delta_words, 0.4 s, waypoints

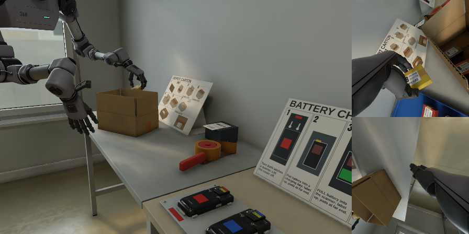R -364 242 1023, 1 14 99, 9 99 -14, 30, tips 56 104 74, 30 143 97, 5 154 102, -20 144 97, -44 122 85. L -235 231 1552, 7 99 9, -93 3 37, 49, tips 15 -14 124, 23 -77 125, 5 -77 125, -12 -42 56, -28 -40 51. Base. Camera 434, 0 26 96, 100 -1 0

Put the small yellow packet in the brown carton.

R right 0t501501500i500500500m500500500l500500500 L left 5 up 50 near 86 cw 8 tipright 7 close 15t501482497i499509499m500509498r500500500l500500500 B500500500
